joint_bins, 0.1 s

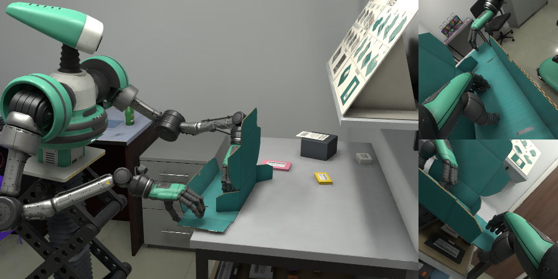R joints -5 32 -15 130 -4 -46 33, 486 -173 19, 50 6 -86, 85 11 51, 54, tips 16 11 124, 21 80 126, 4 81 125, -13 81 121, -27 83 110. L joints 54 16 -32 70 70 -91 -62, 548 67 17, -3 -1 -100, 2 100 -1, 62, tips 14 -7 124, 21 -85 125, 4 -84 125, -12 -86 121, -28 -88 109. Torso joints 258. Base. Camera 849 -1335 636, -24 92 -30, 97 25 -1

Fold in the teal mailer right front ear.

131 130 128 125 132 130 127 138 128 128 128 128 128 128 128 128 128 128 128 128 128 128 128 126 129 128 131 127 129 131 163 128 128 128 128 128 128 128 128 128 128 128 128 128 128 128 128 128 128 128
